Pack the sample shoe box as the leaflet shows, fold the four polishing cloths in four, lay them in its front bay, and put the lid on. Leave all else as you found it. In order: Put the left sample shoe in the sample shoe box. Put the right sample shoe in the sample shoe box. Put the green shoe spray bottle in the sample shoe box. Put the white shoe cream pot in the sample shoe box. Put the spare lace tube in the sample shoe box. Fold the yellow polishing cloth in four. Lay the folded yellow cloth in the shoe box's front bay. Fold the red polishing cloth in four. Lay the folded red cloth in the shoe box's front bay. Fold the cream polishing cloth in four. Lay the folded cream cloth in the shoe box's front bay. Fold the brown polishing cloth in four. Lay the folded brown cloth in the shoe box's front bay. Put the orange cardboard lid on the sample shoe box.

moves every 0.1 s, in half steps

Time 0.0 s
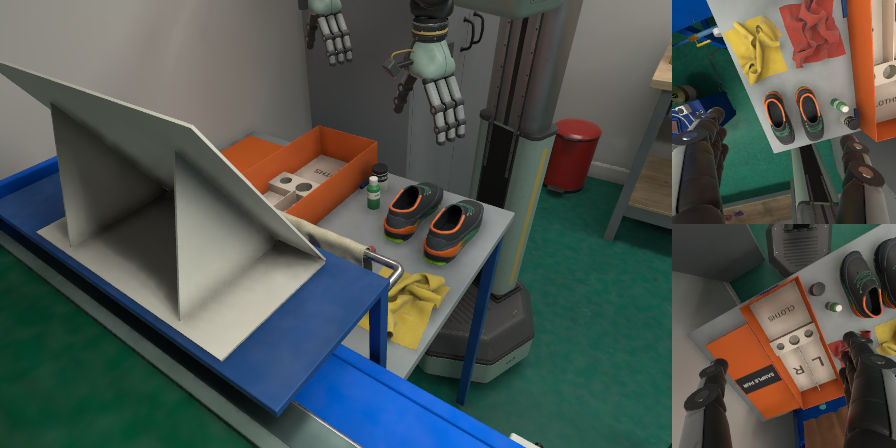C538 R487585534500600500554500416126t500425645i523574647m500574647r477574647e480488604 L535592447501600500447501585126t500576645i523426647m500426647r477426647e599494422

R502498501 L502498501
B501500501
B502500505
B504501510
R502500501 B506501513
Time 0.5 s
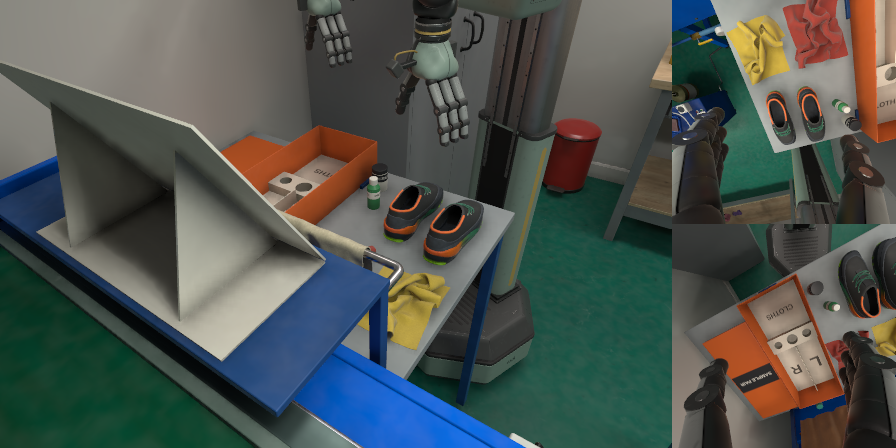C538 R486585531501600500555500417126t500425645i523574647m500574647r477574647e478487601 L537592445501600499445501584126t500576645i523426647m500426647r477426647e600494421

L502500501 B506502514
B505501512
B504501509
B503500505
hold
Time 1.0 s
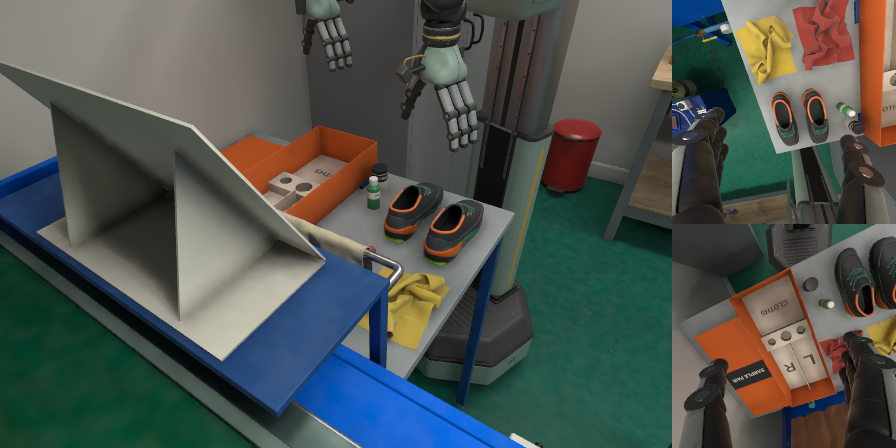C538 R486585525500600501558500419126t500425645i523574647m500574647r477574647e475488594 L539592441501600500442501582126t500576645i523426647m500426647r477426647e604494419

hold
hold
hold
hold
hold
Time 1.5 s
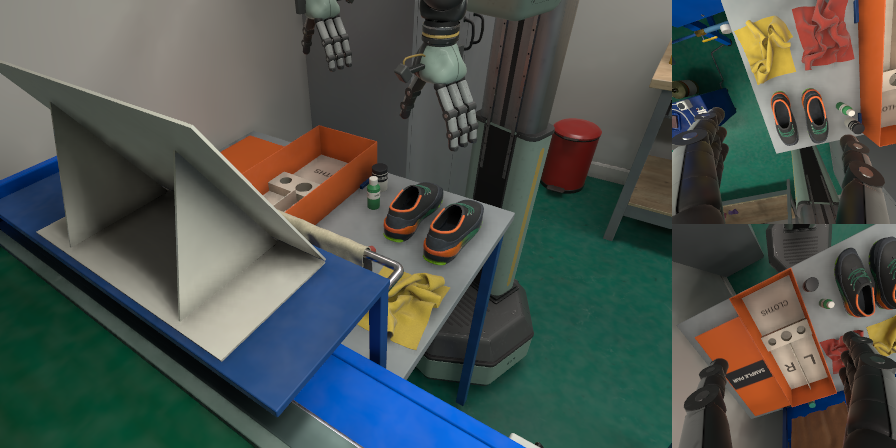C538 R486585525501600501558500419126t500425645i523574647m500574647r477574647e475488594 L539592442501600500442501582126t500576645i523426647m500426647r477426647e604494419

hold
hold
hold
hold
hold
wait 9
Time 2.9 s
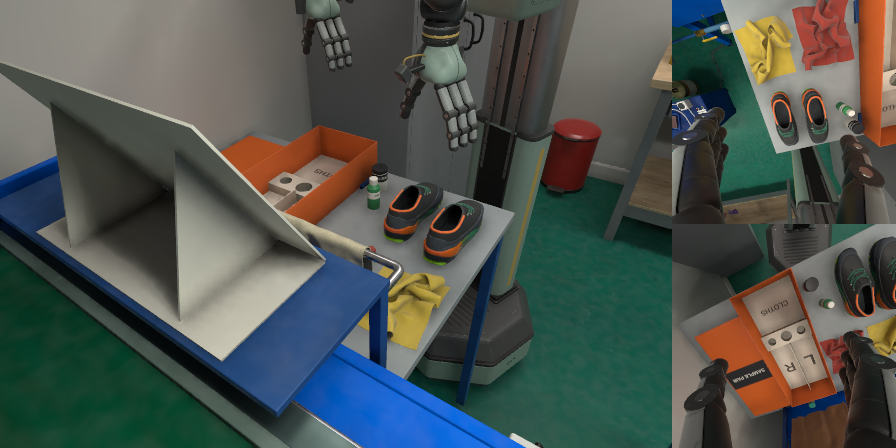C538 R486585525501600501558500419126t500425645i523574647m500574647r477574647e475488594 L539592442501600500442501582126t500576645i523426647m500426647r477426647e604494419

R499494493499498502500 L515498497500494500500
R496488482496498503500 L530498491500488500500
R492480469495498504500 L546500486500484500500
R489476460495496504500 L558500480500478500500
R487474452493494505500 L568502477500474500500
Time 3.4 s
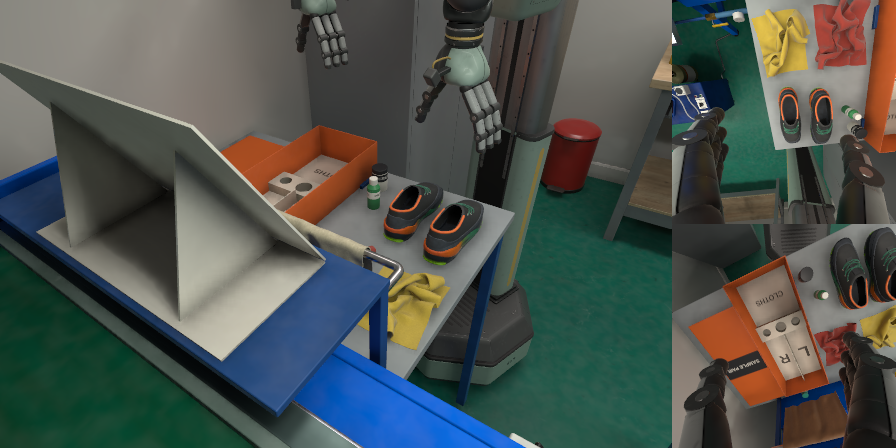C538 R483581517498600497560499420126t500425645i523574647m500574647r477574647e476486591 L549592438501600500431501572126t500576645i523426647m500426647r477426647e613497417

R486472450492494507500 L572504474500472500500
R484470449492494507500 L574506475500470500500
R483470451492494507500 L570506478500470500500
R484472453492494507500 L567506479500470500500
R485474451492494507500e512486468 L567506481500470500500e569526507
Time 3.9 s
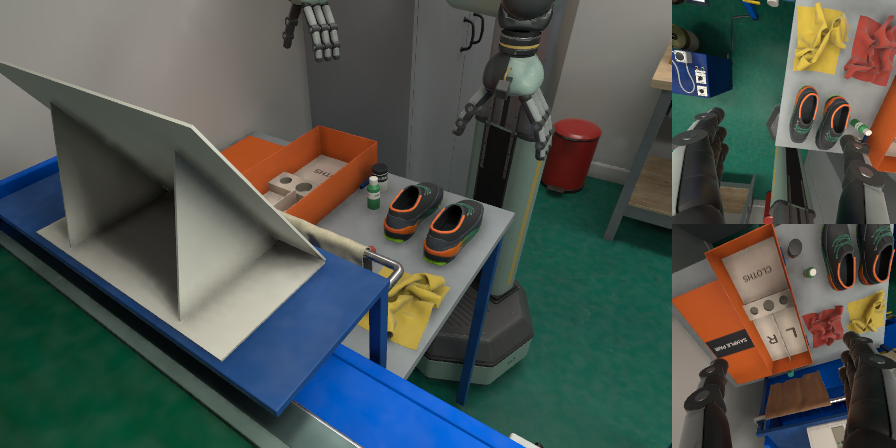C538 R478573502492599490565497424126t500425645i523574647m500574647r477574647e478483583 L569594430500600501413500550126t500576645i523426647m500426647r477426647e636505415

R485476451493494505500e514486469 L564508481498472499500
R484474453492494507500 L563510483498470499500
R485474456492494507500 L560510484500470500500e562528515
R485476456492494507500 L558508483500470500500e558516519
R485478456492494507500 L549508487498474499500e545508517
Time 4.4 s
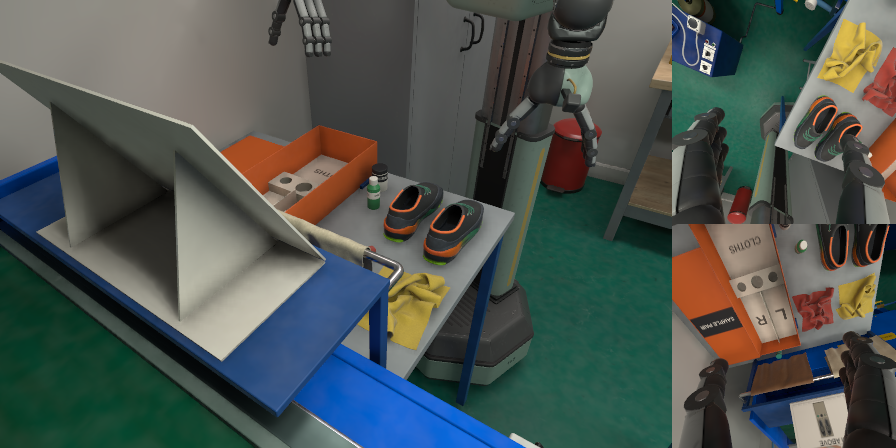C538 R473567488487598482569496428126t500425645i523574647m500574647r477574647e482480575 L585598425499600500403499524126t500576645i523426647m500426647r477426647e655513419

R486480461493494505500 L529506497499484497500e519500507
R491486477495496504500 L510502503e500494500
L501498503e496490498
R498498504 L498496504500500500500
hold
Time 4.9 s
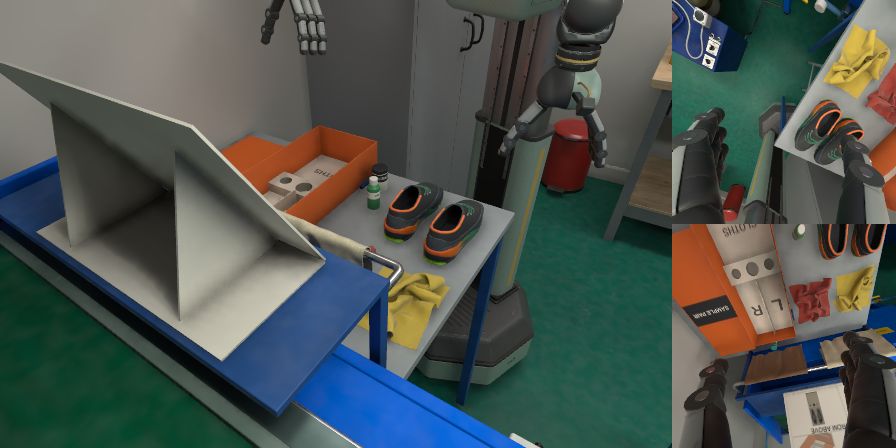C538 R471565483485597480571496430126t500425645i523574647m500574647r477574647e483479572 L587598425500600500402500519126t500576645i523426647m500426647r477426647e658513421

L503498504
hold
R503498504
R503498506
hold
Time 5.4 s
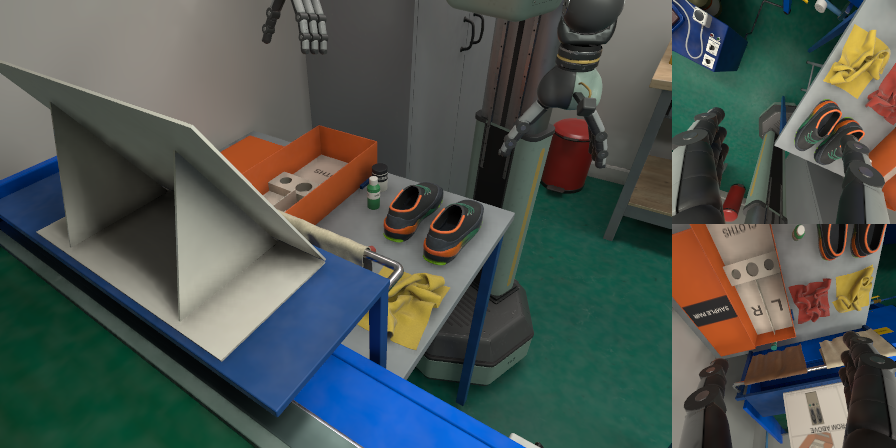C538 R472564484485597480571496430126t500425645i523574647m500574647r477574647e483479572 L588598424500600500402500519126t500576645i523426647m500426647r477426647e658513421

hold
hold
hold
B500500502
B498501512
B494502528
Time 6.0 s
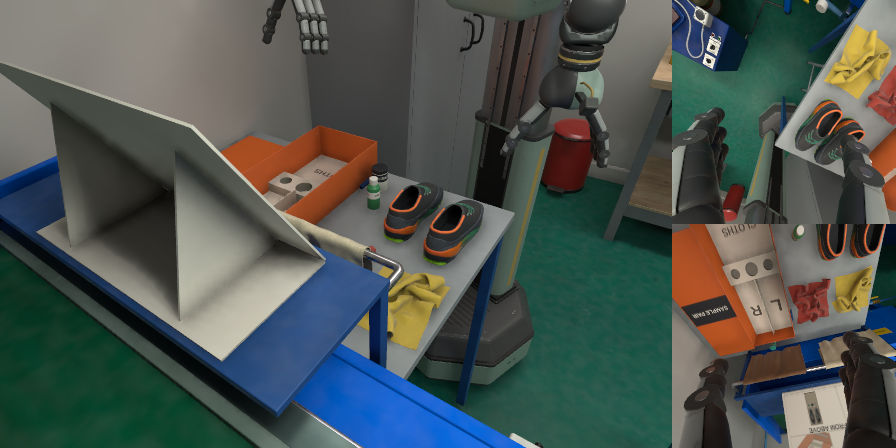C538 R473565482485597479572496431126t500425645i523574647m500574647r477574647e483479571 L589598424500600500402500518126t500576645i523426647m500426647r477426647e660513422

B490502544
B488502557
B487503563
B487503564
B487503560
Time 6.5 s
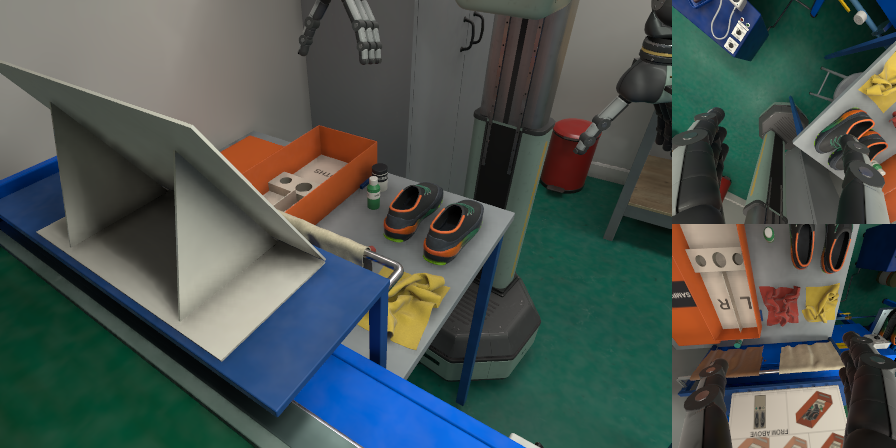C538 R499564459490597477585496448126t500425645i523574647m500574647r477574647e489479548 L624598427500600500400500497126t500576645i523426647m500426647r477426647e694514440

B490502549
B493502534
B497501517
hold
hold
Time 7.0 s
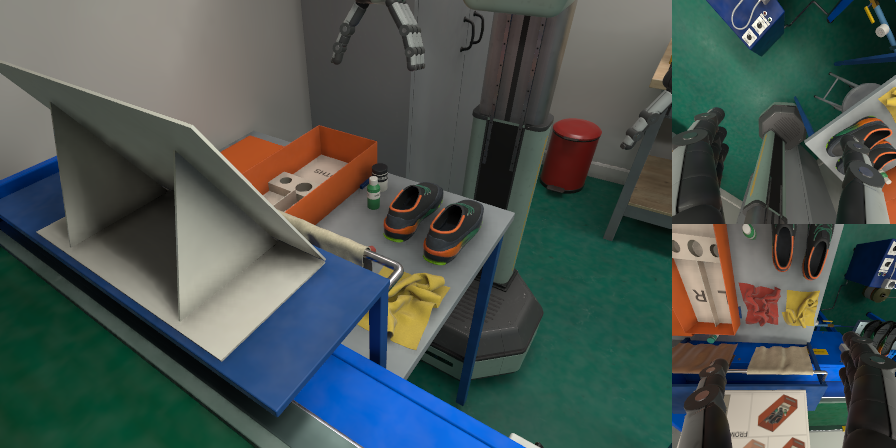C538 R513564450492597476590496457126t500425645i523574647m500574647r477574647e494479537 L641598432500600500401500486126t500576645i523426647m500426647r477426647e709513451

hold
hold
hold
R502500505 L503500504
R498510504e502514496 L500508504e496504495
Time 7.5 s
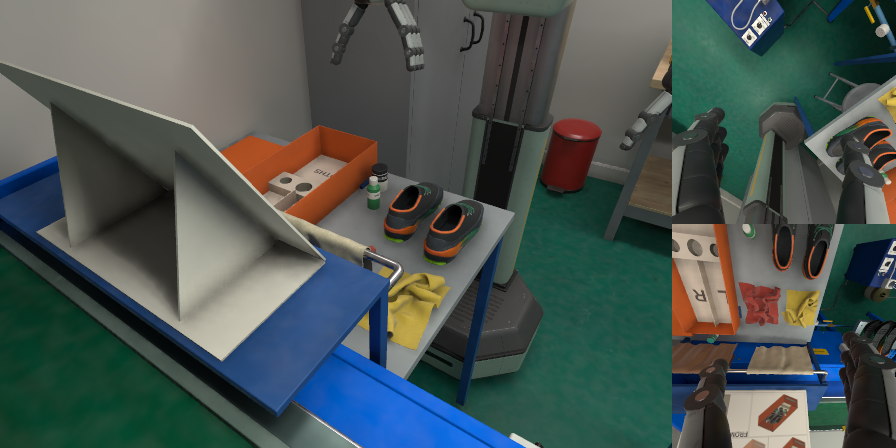C538 R513565450492597476590496457126t500425645i523574647m500574647r477574647e494479537 L641598432500600500401500486126t500576645i523426647m500426647r477426647e709513452

R496526503e502528496 L498524504e495520497
R498540504e502542496 L496538503e496536498
R498550504e500550496 L499548502e497542496
R500552504e498552495 L501552503e497544496
R500544504e500546496 L501544503e497540496
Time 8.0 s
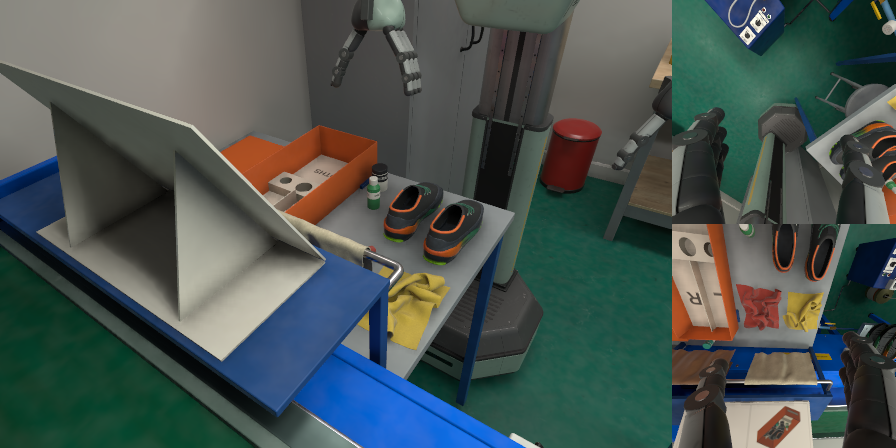C538 R512576450492597476590496457126t500425645i523574647m500574647r477574647e493490537 L641610432500600500401500486126t500576645i523426647m500426647r477426647e708523451

R500538504e502542496 L500538504e496536498
R500538504e502542496 L500538504e496538498
R500538504e502542496 L500538504e496536498
R500538504e502542496 L500536504e496536498
R499530502e504538497 L499528502e496536498
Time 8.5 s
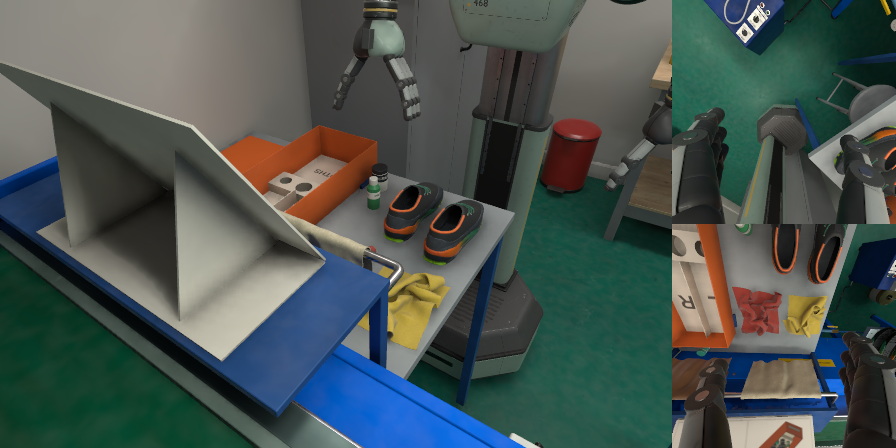C538 R512588450492597476590496457126t500425645i523574647m500574647r477574647e493501537 L641621432500600500401500486126t500576645i523426647m500426647r477426647e709535451

R499516502e505526498 L499516502e498524499
R500502504
hold
hold
hold
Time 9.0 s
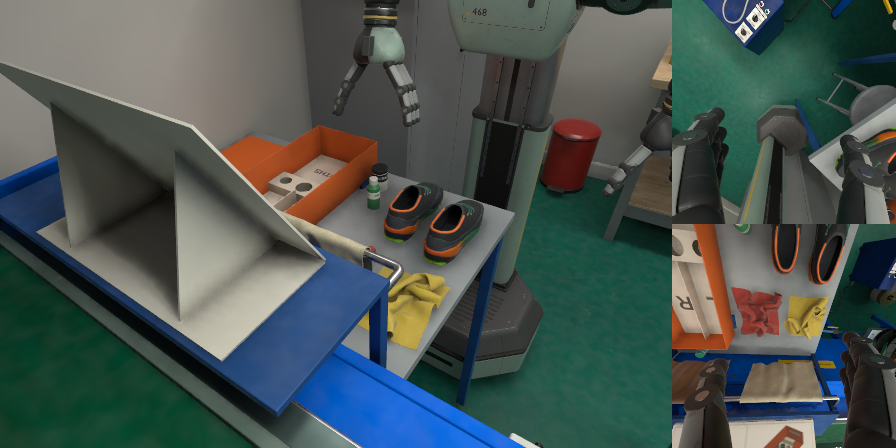C538 R512589450492597476590496457126t500425645i523574647m500574647r477574647e494504538 L641623432500600500401500486126t500576645i523426647m500426647r477426647e709538451

hold
R504504505t500502501i500499500m500499500r500499500 L499500502500498500500
R509506509501502498500t500507502i500496501m500496501r500496501 L497498501500496500500
R512510515503502499500t500503500i500497500m500497500r500497500 L496498498500496500500e490496493
R513514518503502499500t500505502i500497501m500497501r500497501 L493498496500494500500e489498490
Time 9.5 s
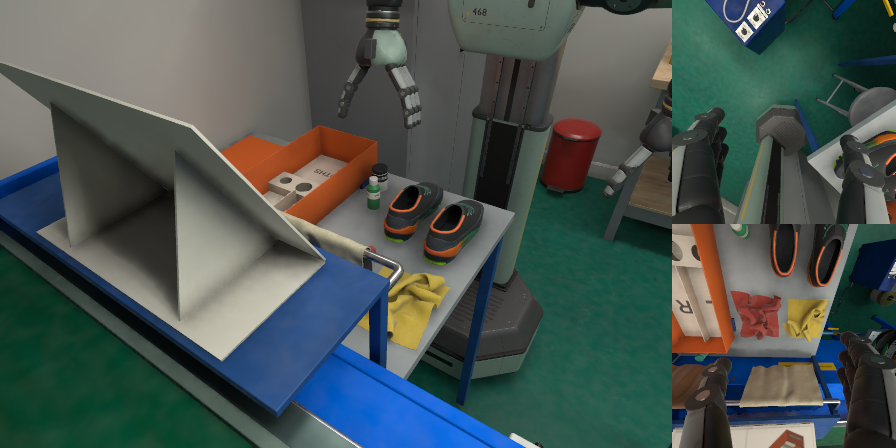C538 R514591451493597477590496456124t500429646i523571647m500571647r477571647e493505537 L640623431500600501401500484126t500576645i523426647m500426647r477426647e708538451

R518518518503502499500t500516504i500491502m500491502r500491502 L491498495500492500500e489494490
R519520519504502500500t500500498i500499499m500499499r500499499 L488498494500492500500e486490488
R518520521504502500500t500498498i500499499m500499499r500499499 L488498494500490500500
R518520521504504497500t500496496i500500498m500500498r500500498 L486498493498490499500
R518522521504504497500t500500498i500497499m500497499r500497499 L485498494497492501500
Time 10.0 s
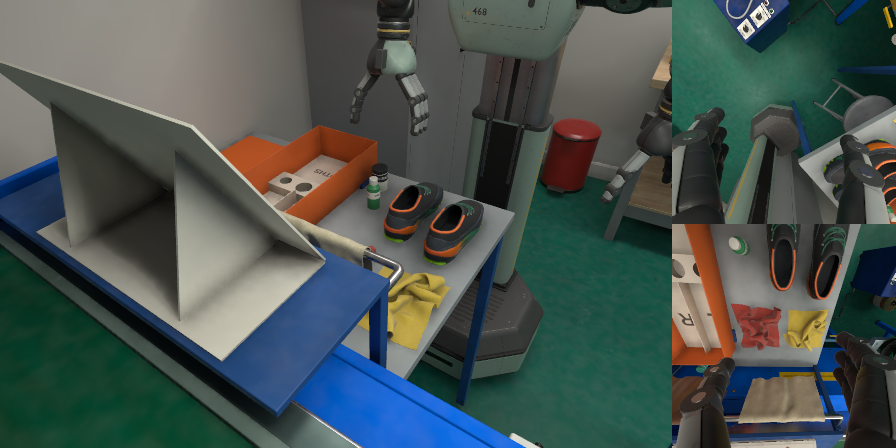C538 R519597456493598480589497454117t500432646i523566647m500566647r477566647e493506536 L637623428500600500403501475126t500576645i523426647m500426647r477426647e704535448

R517522520504502500500t500503499i500496500m500496500r500496500 L485498494500492500500
R518522518504502500500t500504500i500495500m500495500r500495500 L485498494500490500500
R519522516504504497500t500504500i500495500m500495500r500495500 L483498493500490500500
R518524518504504497500i500495500m500495500r500495500 L482498491499492502500
R516524517503502499500t500504500i500495500m500495500r500495500 L481498493499492502500
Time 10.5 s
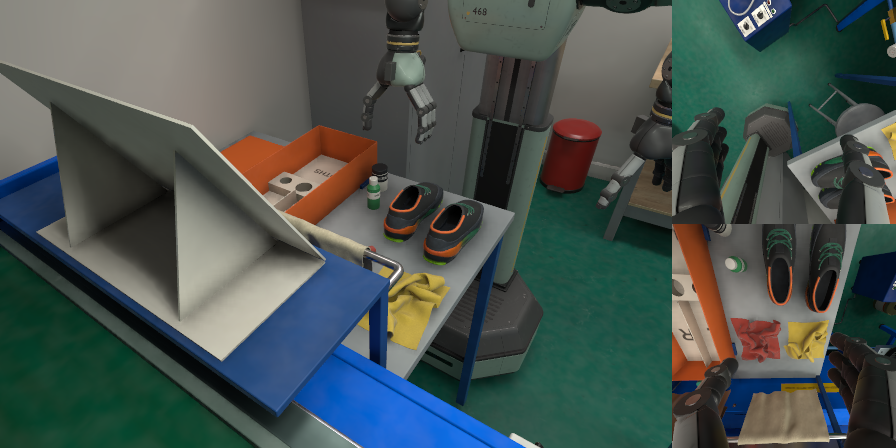C538 R524603460494599485587498451105t500437645i523559647m500559647r477559647e493509533 L633623426500600500405500467126t500576645i523426647m500426647r477426647e700532445

R516524517504502500500t500507500i500495500m500495500r500495500 L483498493500490500500
R516524517505502498500t500504500i500495500m500495500r500495500 L481498493500490500500
R514524516504502497500t500506500i500495500m500495500r500495500 L481498493500492500500
R515524515503504499500t500503500i500495500m500495500r500495500 L480498492500492500500
R515524515503504499500t500506500i500495500m500495500r500495500 L479496493500490500500
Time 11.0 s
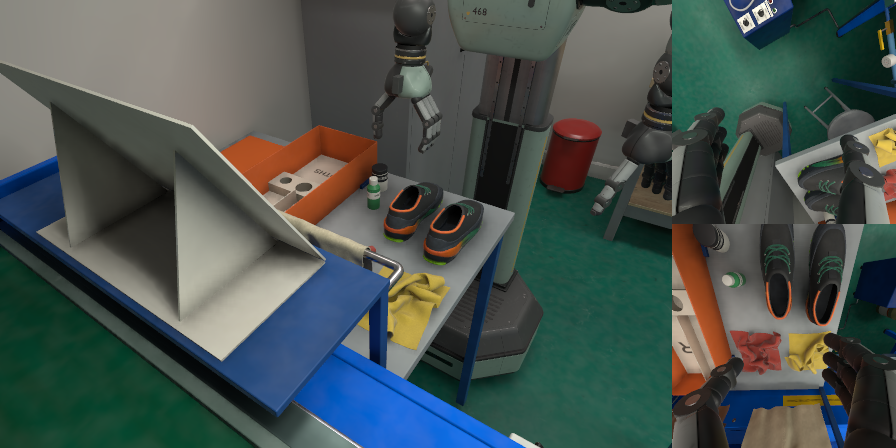C538 R528610464494599488586499449091t500444645i523552647m500552647r477552647e493513530 L628623423500600501409500459126t500576645i523426647m500426647r477426647e694529442

R515524515505502498500t500504500i500495500m500495500r500495500 L479498493500492500500
R515526515505502498500t500506500i500495500m500495500r500495500e507510486 L480498492498492499500
R513526514503504499500t500508500i500495500m500495500r500495500 L480498492498490499500e474484489
R511526513503502499500t500509500i500495500m500495500r500495500 L480498492499490502500e473486491
R511526513504502497500t500502500i500498500m500498500r500498500 L478496491499488502500
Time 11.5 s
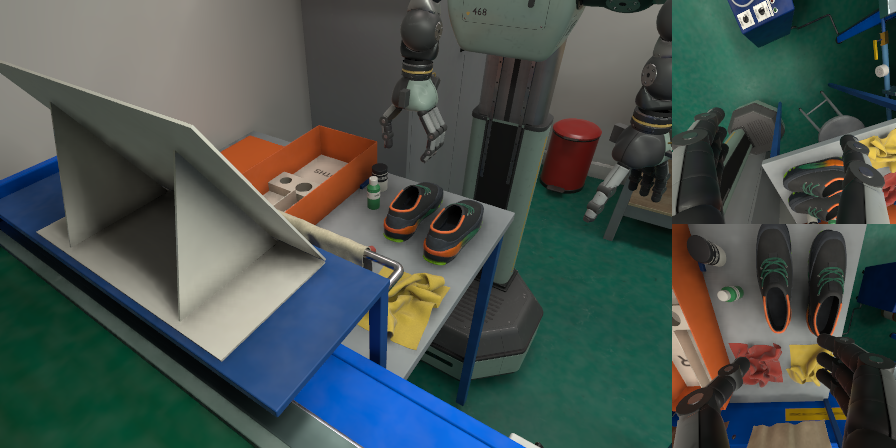C538 R532618467495600492585500447075t500452645i523545647m500545647r477545647e495516527 L622623420500600500413500451126t500576645i523426647m500426647r477426647e688525439

R512526511504502497500t500513499i500491500m500491500r500491500 L477498492500486500500
R512526511503502499500t500499500i500497500m500497500r500497500 L475498492500484500500
R512528511501502498500t500501500i500495500m500495500r500495500 L475498492500482500500e471500487
R512528511502502496500t500501500i500495500m500495500r500495500 L473498491500482500500e471502487
R510528512504502497500t500504500 L472498492500484500500
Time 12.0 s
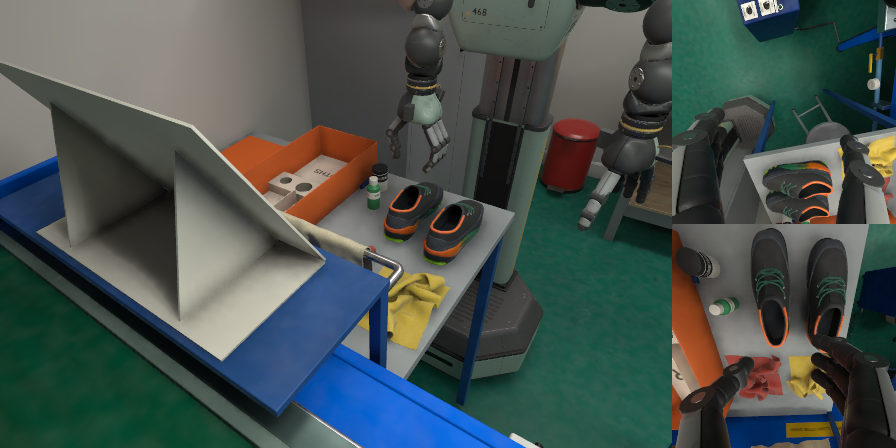C538 R536626469497600495584500445065t500456645i523538647m500538647r477538647e495521524 L615623416500600500421500438126t500576645i523426647m500426647r477426647e681524436

R511528510503502499500t500506500i500495500m500495500r500495500 L471496491500484500500
R511530510501502498500t500508500i500495500m500495500r500495500 L469498491500484500500
R511530510502502496500t500510500i500495500m500495500r500495500 L467498490500482500500
R509530509504502497500t500507500i500495500m500495500r500495500 L466498491499482502500
R510530507503502499500t500505500i500495500m500495500r500495500 L468498492499484502500
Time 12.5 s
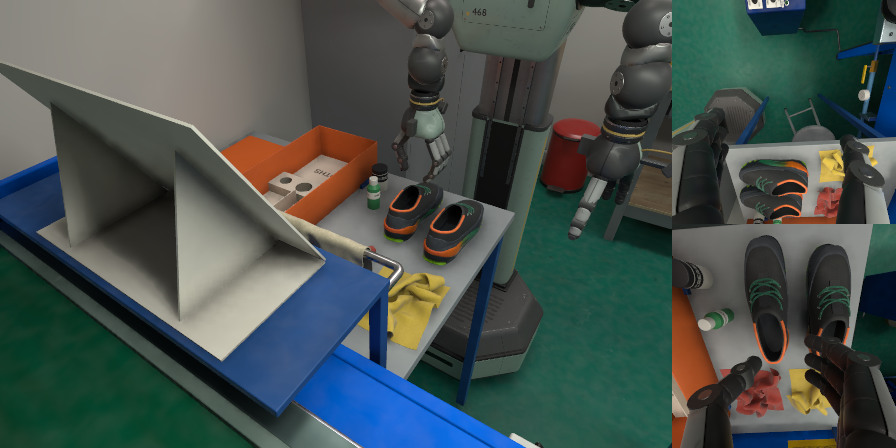C538 R539634471499600498582500443047t500466645i523531647m500531647r477531647e495527521 L607623413500600500433500426126t500576645i523426647m500426647r477426647e672524434

R510528507501502498500t500506500i500495500m500495500r500495500 L471498491500484500500
R508524506501502498500t500506500i500495500m500495500r500495500 L472498492500486500500
R503518506501502498500t500506500i500496500m500496500r500496500 L478498495498490499500
R502514505t500508498i500496499m500496499r500496499e503508495 L485496499500492500500
Rt500502500i500499500m500499500r500499500e505502496 L493496501
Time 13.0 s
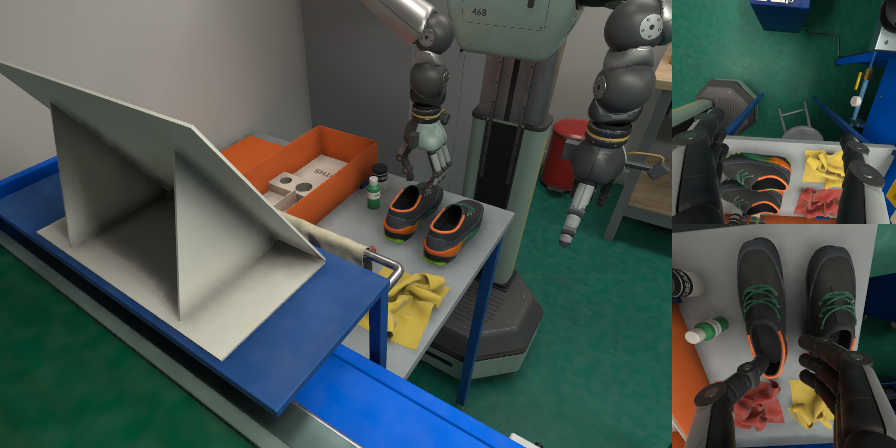C538 R540641472500600500581500442033t500474645i523524647m500524647r477524647e496532519 L600623410500600501442501419126t500576645i523426647m500426647r477426647e665523432

R503500504500500500500
Rt500499500
hold
L498498504
hold
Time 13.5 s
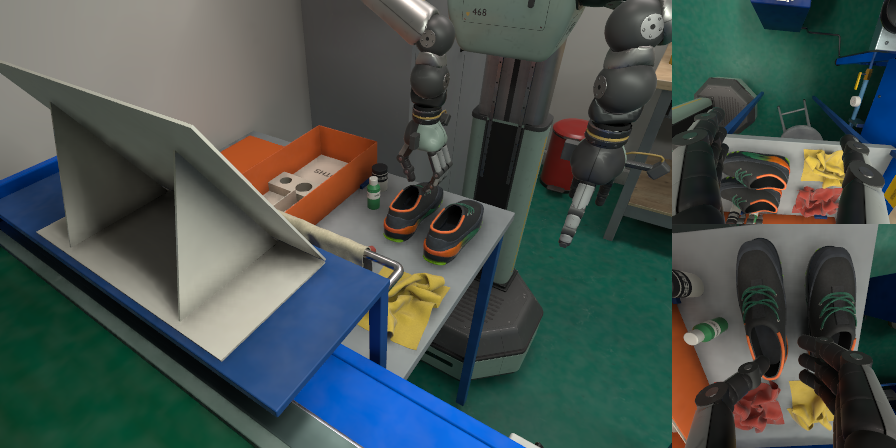C538 R541641472500600500581500442032t500474645i523524647m500524647r477524647e496531519 L600623410500600501442501418126t500576645i523426647m500426647r477426647e665523432

R496498503
L499496506
R499500502
R499500502
hold
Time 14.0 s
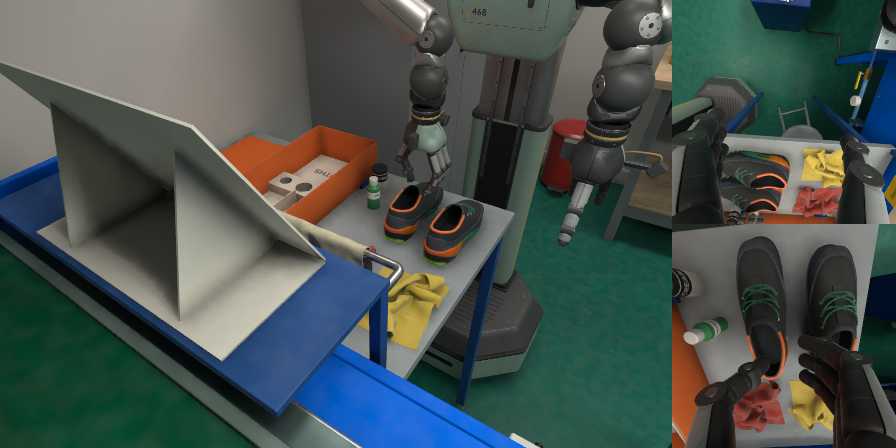C538 R540641472500600500581500442032t500474645i523524647m500524647r477524647e496532519 L599623411500600501442501418126t500576645i523426647m500426647r477426647e665523432

hold
R498516499t500501500i500499500m500499500r500499500
R499536497t500505499i500497499m500497499r500497499
R498544495t500501500i500499500m500499500r500499500
R498538495t500506498i500496499m500496499r500496499
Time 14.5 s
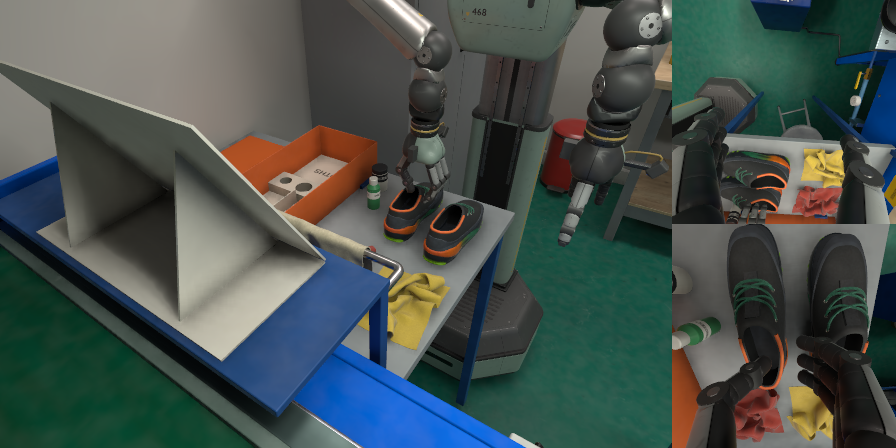C538 R540649470500600500581500442029t500477644i523523646m500523646r477523646e497536517 L599623411500600501442501418126t500576645i523426647m500426647r477426647e665523432

R498522499t500500501i500500501m500500501r500500501
Rt500503500i500499500m500499500r500499500
Rt500498501i500501500m500501500r500501500
hold
R499500502
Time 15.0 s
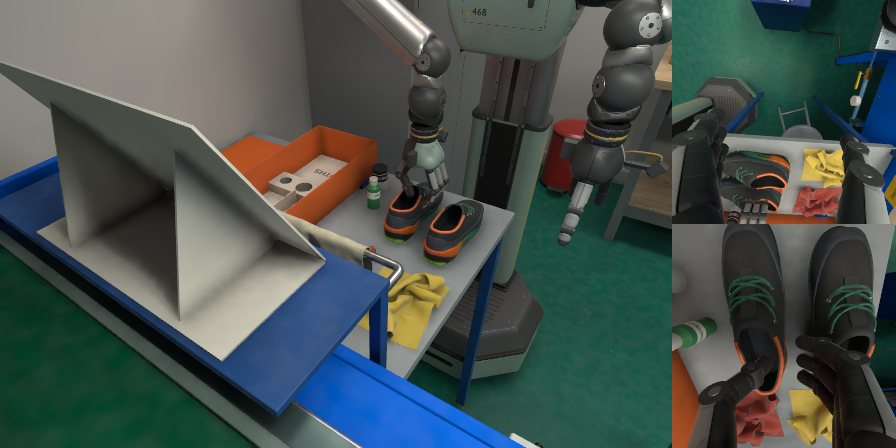C538 R540650470500600500581500442027t500477645i523522646m500522646r477522646e497538517 L599623411500600501442501418126t500576645i523426647m500426647r477426647e665523432

R499502502
R501506503
R501508503
R500508504
R498508504
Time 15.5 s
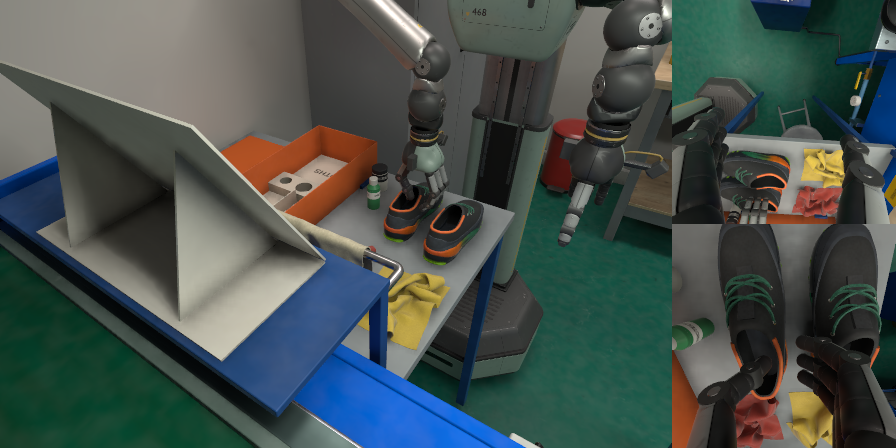C538 R540653470500600500581500442028t500477645i523522646m500522646r477522646e497540516 L599623411500600501442501418126t500576645i523426647m500426647r477426647e665523432

R498510504
R501510503
R501510503
R499510502
R498510504e505504496
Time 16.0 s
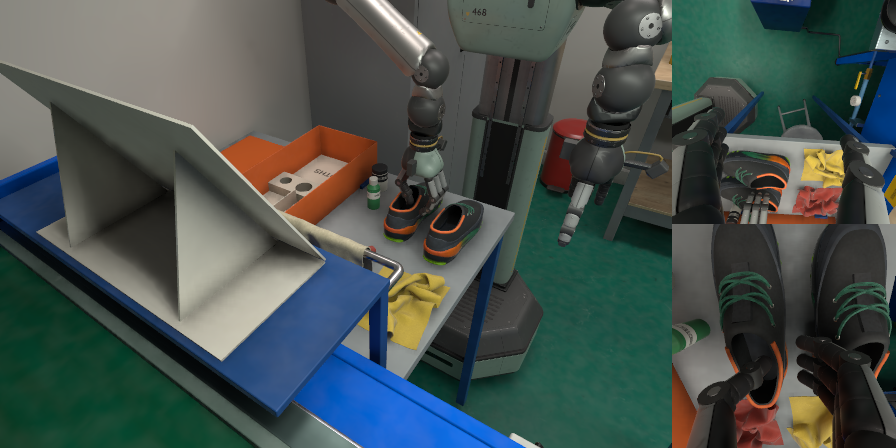C538 R540656470500600500581500442028t500477645i523522646m500522646r477522646e498542516 L599623411500600501442501418126t500576645i523426647m500426647r477426647e665523432

R500510504
R501510503
R499510502
R498508504
R498510504
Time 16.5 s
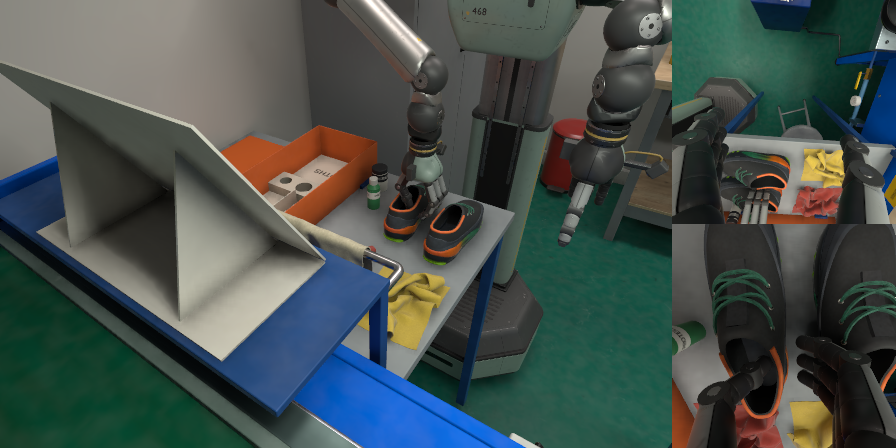C538 R540659470500600500581500442028t500477645i523522646m500522646r477522646e498543515 L599623411500600501442501418126t500576645i523426647m500426647r477426647e665523432

R498510504
R501506503
R501504503
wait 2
Rt500501500
hold
Rt500505499i500498500m500498500r500498500
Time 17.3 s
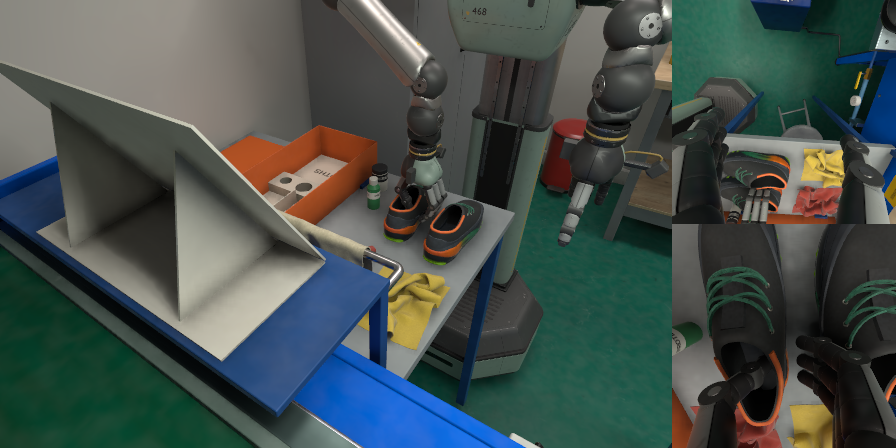C538 R540661470500600500581500442027t500477645i523522646m500522646r477522646e498545515 L599623411500600501442501418126t500576645i523426647m500426647r477426647e665523432

Rt500502500i500499500m500499500r500499500
Rt500502499
Rt500511497i500494499m500494499r500494499
Rt500500501i500499500m500499500r500499500
Rt500502500i500499500m500499500r500499500
Rt500497502i500501501m500501501r500501501
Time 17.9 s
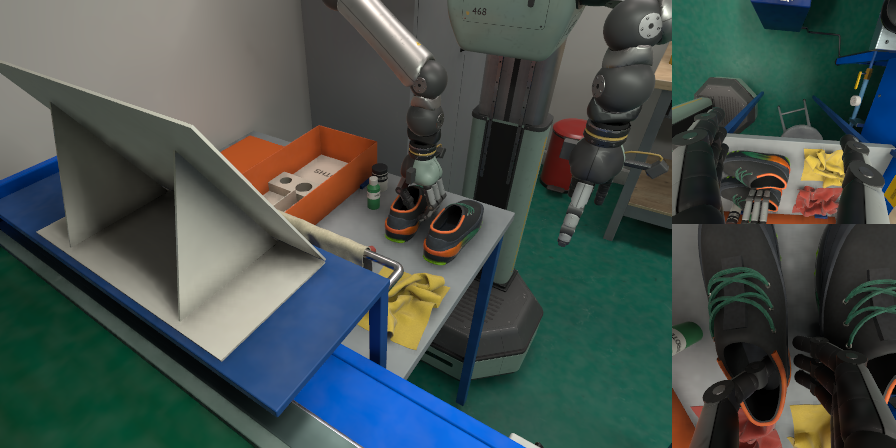C538 R540661470500600500581500442020t500481645i523519647m500519647r477519647e498545515 L599623411500600501442501418126t500576645i523426647m500426647r477426647e665523432

Rt500498501i500497501m500497501r500497501
Rt500503499i500499500m500499500r500499500
Rt500501500
Rt500502500i500499500m500499500r500499500
Rt500509497i500494499m500494499r500494499
Rt500501500i500499500m500499500r500499500
hold
Rt500508497i500496499m500496499r500496499
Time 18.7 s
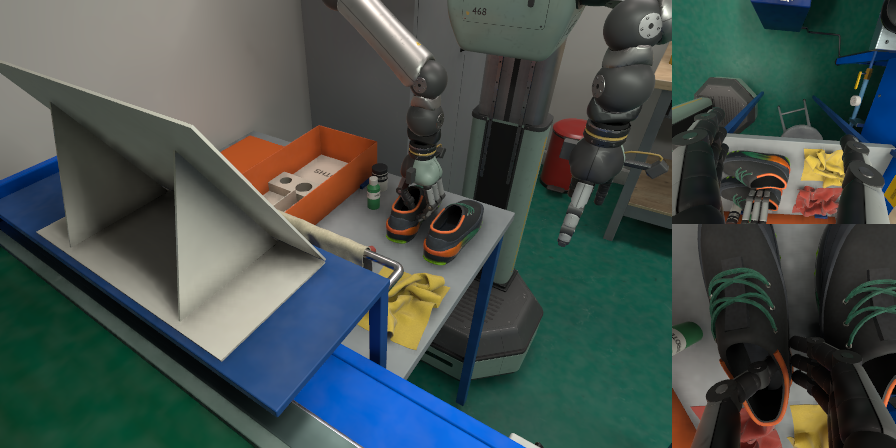C538 R540661470500600500581500442013t500485644i523516646m500516646r477516646e498545515 L599623411500600501442501418126t500576645i523426647m500426647r477426647e665523432

Rt500518492i500490497m500490497r500490497
Rt500527485i500485494m500485494r500485494
Rt500524485i500486494m500486494r500486494
Rt500525485i500485494m500485494r500485494
Rt500525485i500484494m500484494
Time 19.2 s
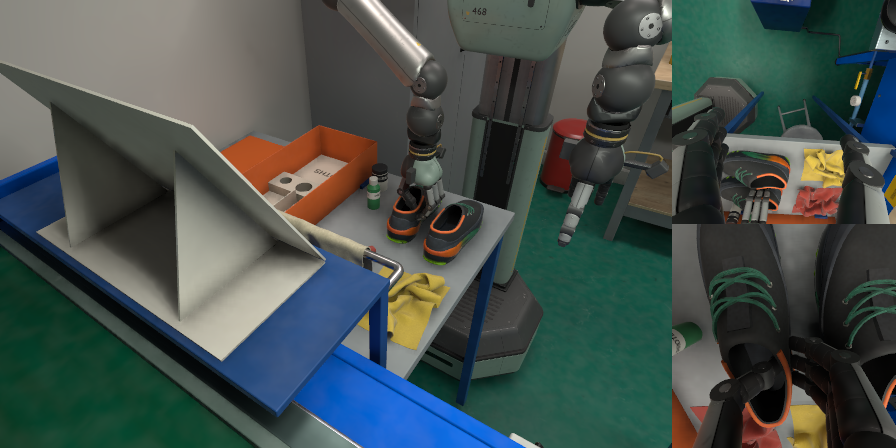C538 R540661470500600500581500442004t500491642i523513645m500512645r477512645e498545515 L599623411500600501442501418126t500576645i523426647m500426647r477426647e665523432

Ri500484493m500484493
hold
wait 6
R500490504
R500480504
R501470503
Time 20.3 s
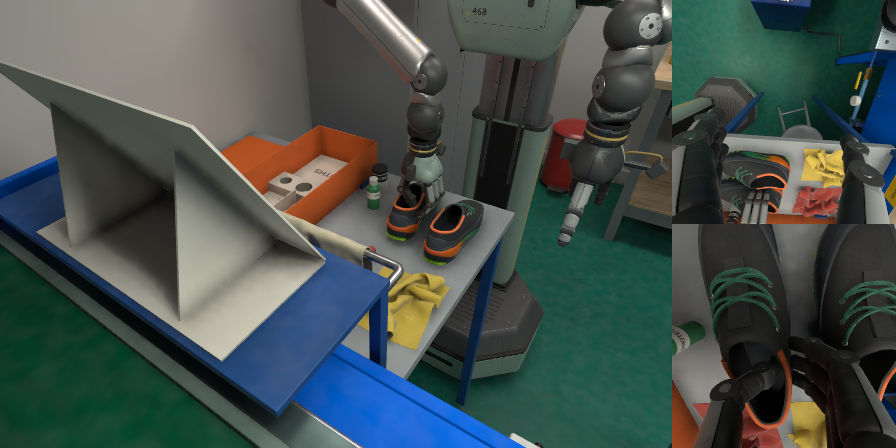C538 R540658470500600500581500442004t500491642i523512646m500512646r477511645e498544515 L599623411500600501442501418126t500576645i523426647m500426647r477426647e665523432

R501462503
R498456504
R500452504e499466506
R498450504501498498500
R498452504503494499500
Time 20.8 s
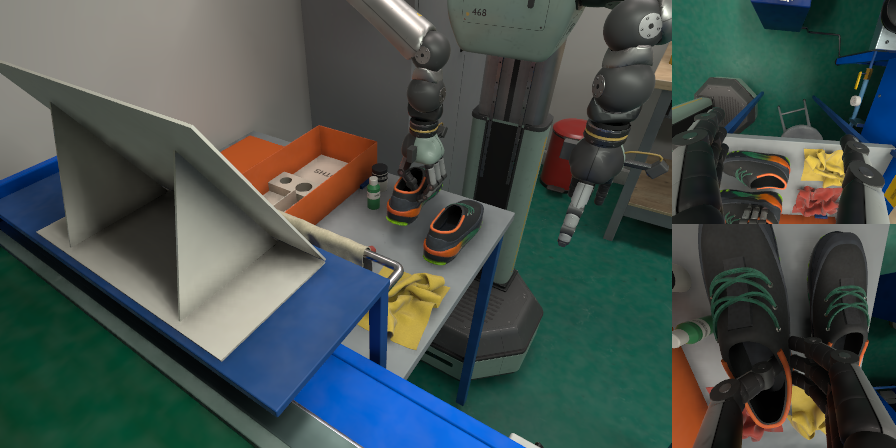C538 R540646470500600500582499443004t500491642i523512646m500512646r477511645e496536518 L599623411500600501442501418126t500576645i523426647m500426647r477426647e665523432

R496452503502494501500
R496452503500492500500
R494452503500492500500
R491452504500492500500
R489452503503494499500
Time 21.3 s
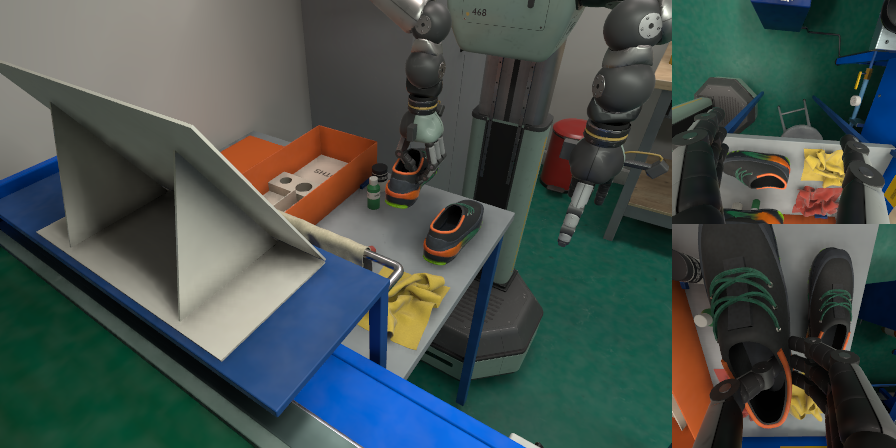C538 R538634471500600500586500449004t500491642i523512646m500512646r477511645e495528521 L599623411500600501442501418126t500576645i523426647m500426647r477426647e665523432

R487452502503494499500e501468512
R488454501500494500500e501468512
R491462504500494500500e503476508
R491470504500494500500
R492478503
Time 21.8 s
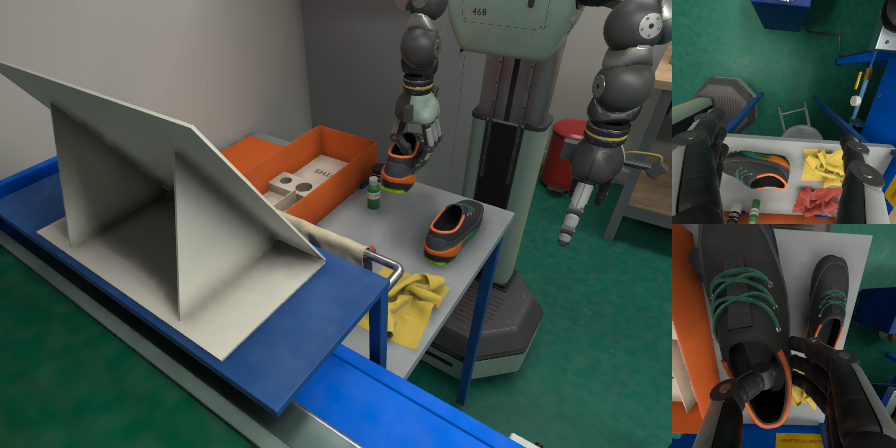C538 R535624470501600500589499454004t500491642i523512646m500512646r477511645e494520525 L600623411500600501442501418126t500576645i523426647m500426647r477426647e665523432

R496488503
R498494504502500501500
hold
hold
R495496504500494500500
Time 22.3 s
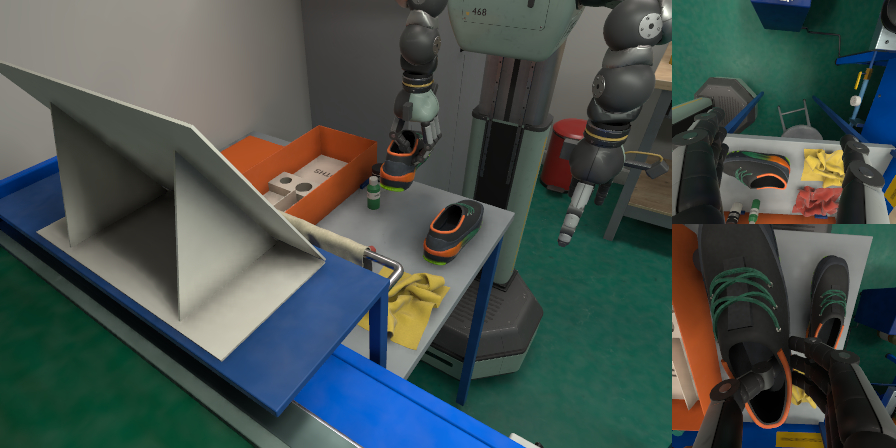C538 R535623470500600500589500454004t500491642i523512646m500512646r477511645e494519525 L599623411500600501442501418126t500576645i523426647m500426647r477426647e665523432

R491496504500488500500
R486496506500482500500
R482494509500476500500
R477494509500470500500
R475494509502468501500
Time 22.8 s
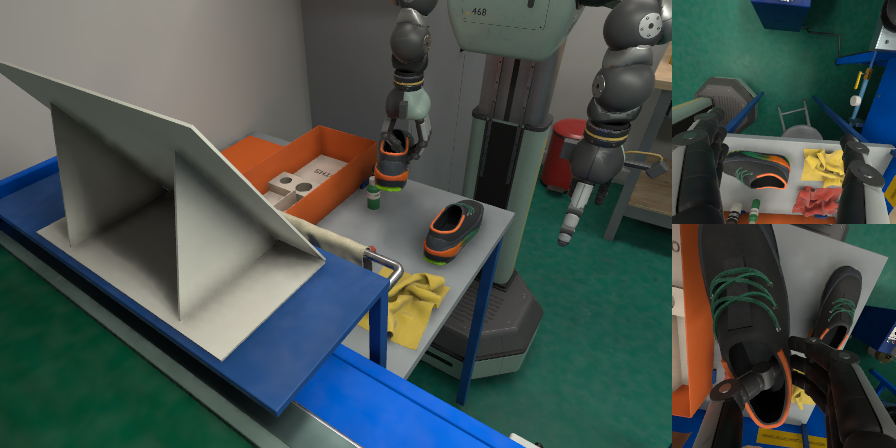C538 R530622471500600500597500475004t500491642i523512646m500512646r477511645e493518528 L599623411500600501442501418126t500576645i523426647m500426647r477426647e665523432

R475494509502468501500t500524485i500483492m500484493
R476494508500466500500
R473494508500466500500e496488512
R473494508500468500500e498484512
R473496508500468500500
